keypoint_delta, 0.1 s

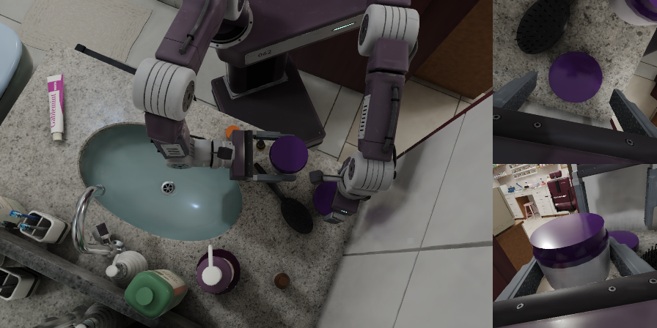R 108 923 247, 98 21 1, 1 0 -100, 89. L 221 939 157, 0 100 0, 33 0 94, 110. Camera 1005, 0 97 24, 100 0 0

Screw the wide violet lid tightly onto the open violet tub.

R500500500500499491500499510 L499517501
